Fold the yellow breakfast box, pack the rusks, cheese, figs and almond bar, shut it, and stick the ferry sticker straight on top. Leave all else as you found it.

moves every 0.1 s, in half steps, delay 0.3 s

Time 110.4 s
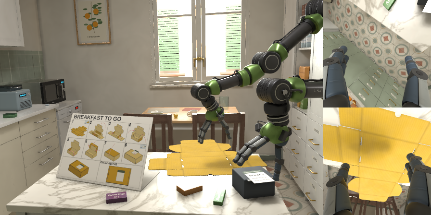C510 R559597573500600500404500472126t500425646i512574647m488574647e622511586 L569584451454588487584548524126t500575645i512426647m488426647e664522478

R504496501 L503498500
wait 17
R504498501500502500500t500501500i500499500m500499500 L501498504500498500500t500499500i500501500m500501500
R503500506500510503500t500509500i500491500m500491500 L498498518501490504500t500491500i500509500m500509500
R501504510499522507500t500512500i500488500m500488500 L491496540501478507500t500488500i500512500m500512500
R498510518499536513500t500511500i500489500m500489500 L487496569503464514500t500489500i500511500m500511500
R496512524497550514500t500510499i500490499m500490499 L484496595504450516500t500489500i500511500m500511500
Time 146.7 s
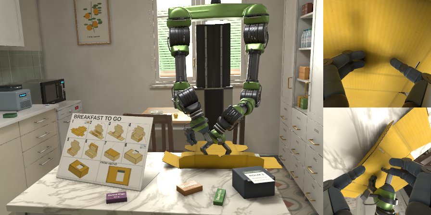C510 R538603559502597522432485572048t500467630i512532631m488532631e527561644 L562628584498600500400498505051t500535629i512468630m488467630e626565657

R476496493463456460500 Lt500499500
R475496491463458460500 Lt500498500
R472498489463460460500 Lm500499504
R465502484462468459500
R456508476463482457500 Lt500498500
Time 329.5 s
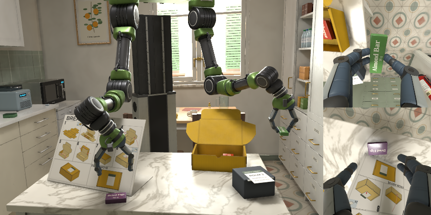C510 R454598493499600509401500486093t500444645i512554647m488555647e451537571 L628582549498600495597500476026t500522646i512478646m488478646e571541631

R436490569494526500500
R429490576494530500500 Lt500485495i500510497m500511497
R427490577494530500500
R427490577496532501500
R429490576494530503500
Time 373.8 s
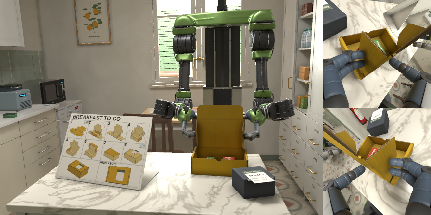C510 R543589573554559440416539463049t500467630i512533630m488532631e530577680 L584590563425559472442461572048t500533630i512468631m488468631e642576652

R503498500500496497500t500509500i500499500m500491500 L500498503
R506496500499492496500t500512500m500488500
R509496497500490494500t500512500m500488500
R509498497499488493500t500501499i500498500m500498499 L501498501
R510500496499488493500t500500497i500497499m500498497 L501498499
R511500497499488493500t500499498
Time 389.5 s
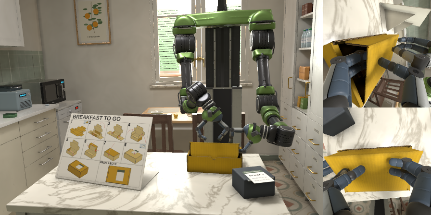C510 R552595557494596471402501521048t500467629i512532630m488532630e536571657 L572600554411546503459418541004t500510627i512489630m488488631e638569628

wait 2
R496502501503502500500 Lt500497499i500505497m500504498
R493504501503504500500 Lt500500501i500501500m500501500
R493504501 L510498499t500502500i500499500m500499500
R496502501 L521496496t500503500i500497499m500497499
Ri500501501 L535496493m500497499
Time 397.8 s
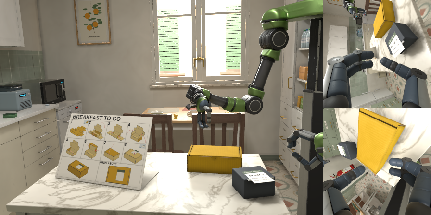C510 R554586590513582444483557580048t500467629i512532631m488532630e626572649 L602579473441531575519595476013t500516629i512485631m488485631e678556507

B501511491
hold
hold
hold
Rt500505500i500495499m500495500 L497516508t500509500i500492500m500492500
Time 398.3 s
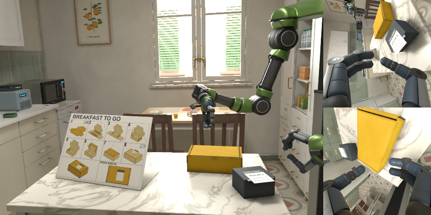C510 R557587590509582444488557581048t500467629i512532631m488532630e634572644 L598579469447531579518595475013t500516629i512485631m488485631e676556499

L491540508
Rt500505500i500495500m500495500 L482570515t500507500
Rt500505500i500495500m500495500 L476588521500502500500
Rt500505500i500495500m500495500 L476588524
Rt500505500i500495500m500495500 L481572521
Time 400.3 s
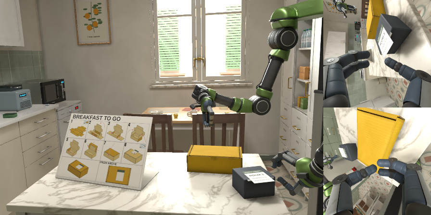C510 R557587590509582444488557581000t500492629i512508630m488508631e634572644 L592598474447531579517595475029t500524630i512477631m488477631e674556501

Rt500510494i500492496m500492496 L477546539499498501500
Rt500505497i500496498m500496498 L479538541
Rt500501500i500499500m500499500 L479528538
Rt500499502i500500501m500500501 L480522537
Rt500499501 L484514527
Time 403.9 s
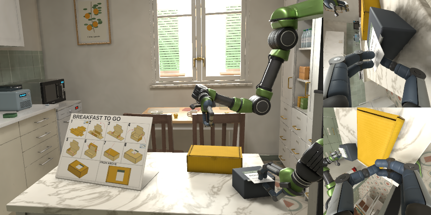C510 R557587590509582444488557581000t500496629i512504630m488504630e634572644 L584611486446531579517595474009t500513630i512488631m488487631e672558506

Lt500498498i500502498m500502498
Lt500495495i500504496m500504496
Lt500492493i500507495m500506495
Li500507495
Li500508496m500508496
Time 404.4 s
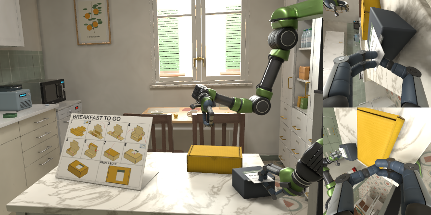C510 R557587590509582444488557581000t500496629i512504630m488504630e634572644 L585611486446531579517595474000t500509630i512492632m488492632e672558506

hold
hold
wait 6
L504494499
L503486497
L504476496
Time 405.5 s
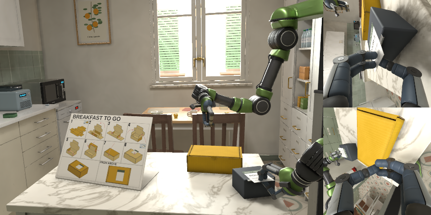C510 R557587590509582444488557581000t500496629i512504630m488504630e634572644 L584611486446531579517595474000t500507628i512492631m488492630e671558506

L504466496
L504456496
L503450500
L501436504
L501420507
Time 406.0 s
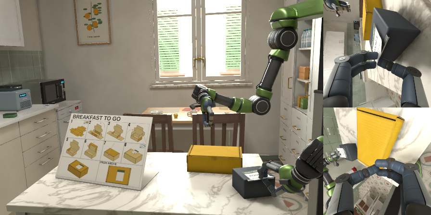C510 R557587590509582444488557581000t500496629i512504630m488504630e634572644 L584608486446531579517595474000t500506627i512494630m488494630e672559506

L501414504
L503420503
L501442501t500494498
L501466501
hold
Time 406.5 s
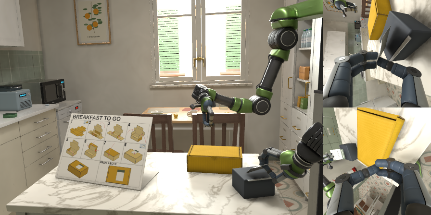C510 R557587590509582444488557581000t500496629i512504630m488504630e634572644 L585594486446531578517595474000t500506627i512494630m488494630e673560508

hold
hold
hold
hold
hold
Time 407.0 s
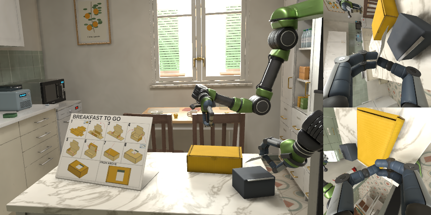C510 R557587590509582444488557581000t500496629i512504630m488504630e634572644 L584587486446531579517595474000t500506628i512494630m488494630e673560507

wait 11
R501502501 L501496504
R501514499 L499484516500504500500
R500528497 L490474535497506500500
R499540496 L474474576493514501500
R496544496 L457484619489520503500
R497532497 L447492651486526506500
R499518499499502501500 L441498665484530507500m500507495
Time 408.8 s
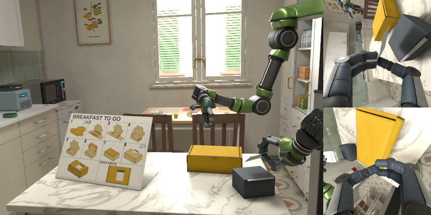C510 R557589590509582444488557581000t500496629i512504630m488504630e634573644 L584585488448531579517595474000t500506628i512494630m488494630e672560508

L441500671484532510500
L440500672484532510500
L440500672486530511500
L441498671486530511500
L441498668487530513500
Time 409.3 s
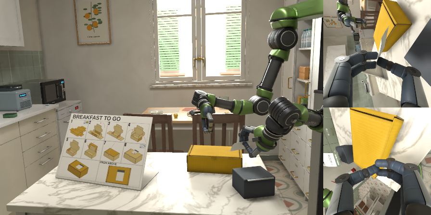C510 R556595589508582443489557581000t500496629i512504630m488504630e635573643 L574584516461537584508592463000t500506628i512494630m488494630e667562520

L445498661489528511500
L454500636490524510500
L467498603493518507500
L481498561
L493498530499504504500
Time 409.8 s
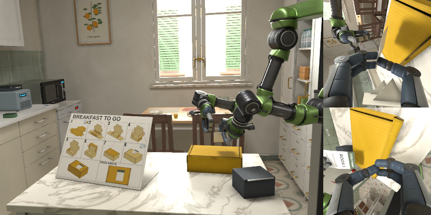C510 R556595589508582443489558581000t500496629i512504630m488504630e635573643 L562584551477543587492588454000t500506628i512494630m488494630e659560532

hold
hold
L503498500500500500500
R503498500 L501498499
hold
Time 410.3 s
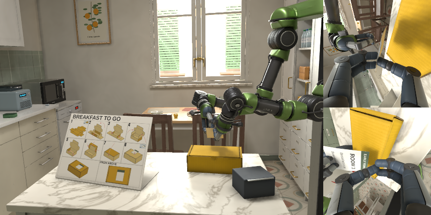C510 R556595589508582443489558581000t500496629i512504630m488504630e635573643 L557584565482546587485586452000t500506628i512494630m488494630e654557538

hold
hold
L504498499
R504498499 L506498497
hold
hold
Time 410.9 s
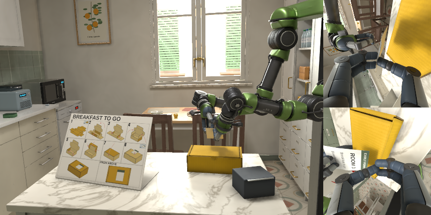C510 R556595589508582443489558581000t500496629i512504630m488504630e635573643 L557584565482546587485586452000t500506628i512494630m488494630e654557538

hold
hold
hold
hold
hold
hold
hold
hold
hold
hold
hold
hold
Lt500495498i500507496
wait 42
Lt500495497i500507494m500506496
hold
hold
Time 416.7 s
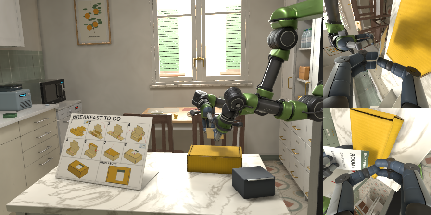C510 R556595589508582443489558581000t500496629i512504630m488504630e635573643 L557584565482546587485586452000t500506628i512494630m488494630e654557537

hold
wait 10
Li500506496m500507496
hold
hold
hold
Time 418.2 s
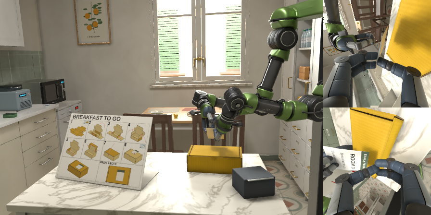C510 R556595589508582443489558581000t500496629i512504630m488504630e635573643 L557584565482546587485586452000t500506628i512494629m488494630e654557537

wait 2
L501516496499498499500
R504498496 L503534492499494499500
R507502482 L501548490500492497500
R512508460 L503550489
R519516436500498500500 L500546489
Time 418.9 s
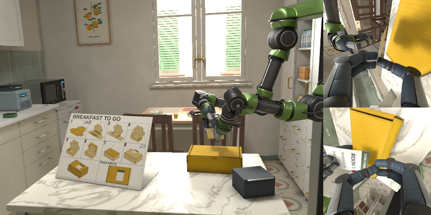C510 R556595589508582443489558581000t500496629i512504630m488504630e635573643 L557586564482546587485586451000t500506628i512494629m488494630e654557537

R522524422 L501542487
R520532427 L500536486
R516538442 L500532486
R512540458 L499528484
R509538469 L499524487
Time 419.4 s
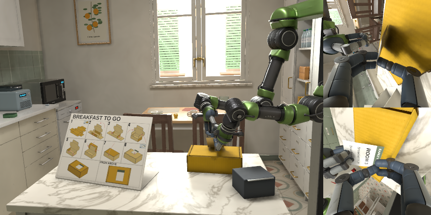C510 R559598579509582443488557581000t500496629i512504630m488504630e636573641 L557596562480546587488586451000t500506628i512494629m488494630e656558537

R507532479 L500516492
R506528486
R504524490 L503504497
R503520494
hold
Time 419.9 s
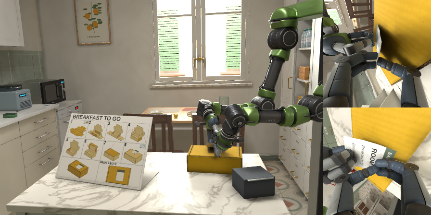C510 R560606571509582443488558581000t500496629i512504630m488504630e637573639 L556601560480546586488586451000t500506628i512494629m488494630e655558536

R503516494
R503516494
hold
hold
hold
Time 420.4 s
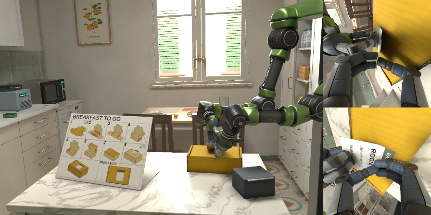C510 R560607571508582444488557581000t500495629i512502629m488503629e637573639 L556601560480546586487586451000t500506628i512494630m488494630e655557536

Rt500501499i500502501
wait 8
Lt500495498i500506497m500507495
Rt500501499m500502501
hold
Lt500496498i500505497m500506496
R503512494 L501498499t500499499i500502499m500502499
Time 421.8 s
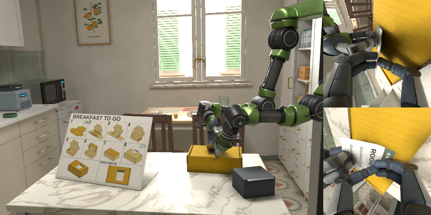C510 R560607571508582444488557582000t500495628i512502629m488502629e637573639 L556601560480546586488586451000t500506628i512494630m488494630e654557536

R503510494t500501500 Lt500501500i500499500m500499500
R503508494i500503501 L500496497t500502500i500498500m500498500
R503506494 L500494494t500504500i500496500m500497500
R503506494500500500500 L500492494t500505500i500496500m500496500
R503508494503500500500 L500490492t500512500i500489500m500490500
R503508494506500500500 L497490483t500513500m500491500
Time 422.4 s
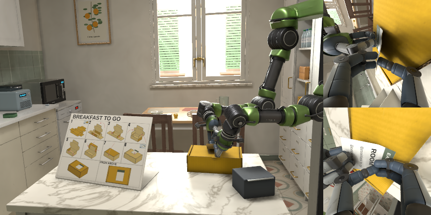C510 R560607571508582444488557582000t500495628i512503629m488503629e637573639 L556601560480546586488586451000t500507629i512493630m488492630e655557536

R503508492507498501500 L496492473t500511500m500493500
R501508490508498500500 L493492462t500507499
R501510484510500501500i500501501 L492492452t500504500
R499510476510500501500 L488484442t500501500m500499500
R496510467510500501500 L485476431
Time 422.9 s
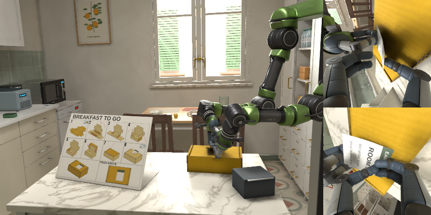C510 R560607570508584447488554583000t500495628i512504629m488503629e637573638 L555599557480546586488586451022t500522629i512482630m488483630e654557534

R495512460508500500500 L483456421t500498500
R493512456507500501500i500500501 L483444415t500497501
R495510455 L485442425t500496501
R495510455 L488450439
R495510455 L493468462t500497500
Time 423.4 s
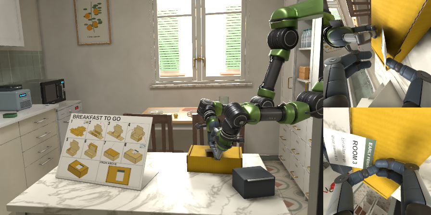C510 R559608566507588454487547587000t500495628i512504629m488503629e635572636 L553596545480546586488586451026t500525629i512481630m488481630e649552529

R493510453m500500501
R493510456 Lt500498500
R493512456
R493512456
R493508459
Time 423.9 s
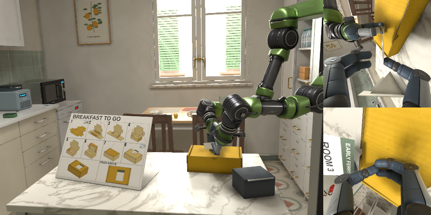C510 R557608557506589456487545589000t500495628i512504630m488503629e631570632 L550587534480546586488586451022t500520630i512481630m488481630e645546523

R497496469
R500478486 Lt500501500
R499460516496500499500
R496442547493500499500i500499500
R492440581490500499500
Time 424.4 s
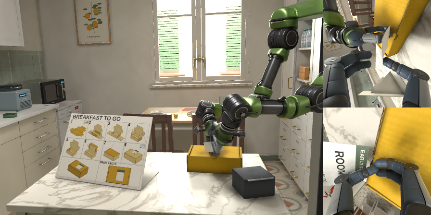C510 R555608549506589456487545589000t500495628i512504630m488503630e627568628 L550587534480546586488586451021t500519630i512481630m488481630e645545523

R492442603490500499500
R491448616489500497500
R488448619489498497500 L501498501
R487450620489498497500t500501500
R487450614490498499500
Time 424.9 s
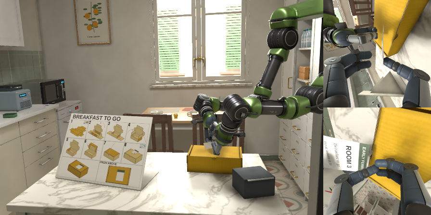C510 R554599558507587452487549586000t500495628i512504630m488504630e628569632 L550587533480546586488586451022t500520630i512481630m488481630e645546523

R491458599490500499500 L503498500t500501499
R494466576
R497480548496500499500
hold
R501496507
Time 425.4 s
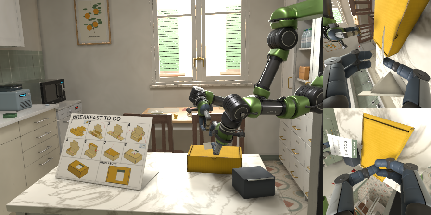C510 R551589582508583445488556582000t500495629i512504630m488504630e629570640 L550587533480546586488586451022t500520630i512481630m488481630e645546523

Rt500501500 Lt500499500
hold
Lt500499501
hold
hold
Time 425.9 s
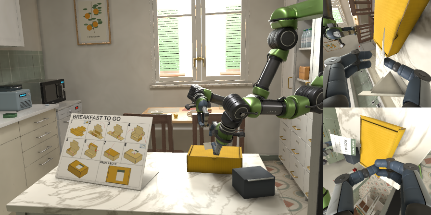C510 R551586588509582443488558581000t500495629i512504630m488504630e628570642 L550587533480546586488586451022t500521629i512481630m488481630e645546523

L503498503
hold
hold
hold
hold
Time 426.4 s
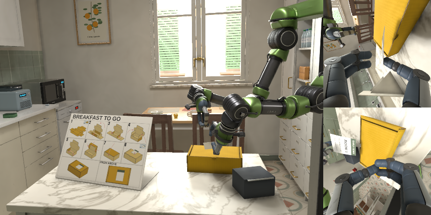C510 R551586588509582443488557581000t500495629i512504630m488504630e628570642 L550587534480546586488586451022t500520630i512481630m488481630e645546523

hold
hold
hold
hold
hold
Lt500501499
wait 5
Lt500499501
